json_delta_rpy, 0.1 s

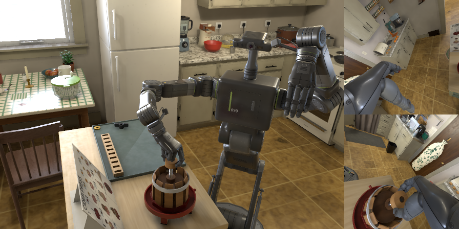R 548 -181 255, -1 0 -100, 9 100 0, 42, tips 15 14 124, 24 71 125, 7 71 126, -10 43 56, -22 42 51. L 531 215 590, 0 0 -100, -100 0 0, 96, tips 15 12 123, 21 -106 124, 4 -106 125, -13 -107 122, -28 -104 102. Base. Camera 1484 210 999, -82 -35 -46, -40 91 3

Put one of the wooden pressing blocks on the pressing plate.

{"right": {"position": {"x": 0.1, "y": 0.0, "z": -10.4}, "grip": 0.28}}
